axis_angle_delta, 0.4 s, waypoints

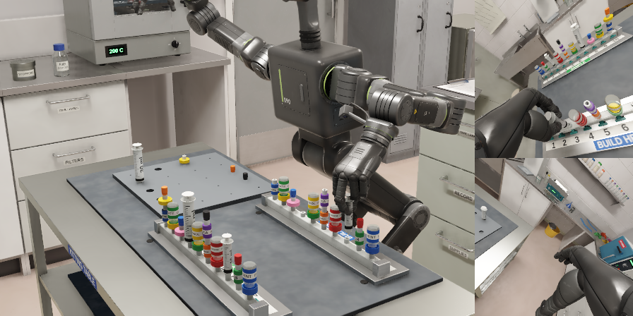R 369 -394 1273, 0 0 -100, 100 0 0, 96, tips 15 -12 123, 21 106 124, 4 106 125, -13 107 122, -28 104 102. L 424 671 977, 2 1 -100, -98 -21 -2, 6, tips 14 -36 125, 24 -55 126, 5 -58 125, -10 -43 56, -22 -42 51. Base. Camera 1241 1654 1534, -46 -82 -33, -87 50 -2

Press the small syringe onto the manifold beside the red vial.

right position: 0.0 0.0 0.0
left position: 0.0 0.0 -0.6; rotation: -0.96 -0.18 -0.20 2.4; gripper: 0.0; thumb: 0.2 -1.6 -0.5; index: -0.2 1.0 -0.4; middle: 0.0 0.8 -0.4; ring: 0.0 0.0 0.0; little: 0.1 0.1 0.1
base: 0.0 0.0 0.0
